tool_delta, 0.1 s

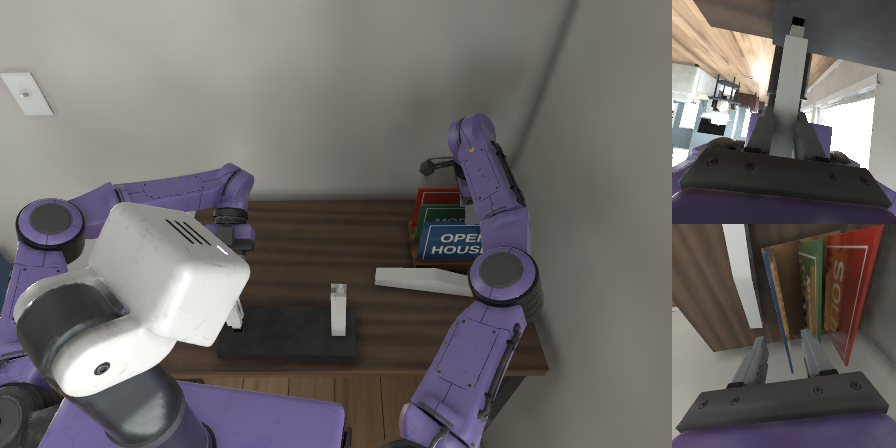R 293 740 693, 19 98 0, 0 0 100, 46. L -224 760 507, -2 53 -85, 100 0 -2, 29. Base. Camera 939, -1 75 66, 100 1 0

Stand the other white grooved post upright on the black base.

R500500500 L511499509499500501471
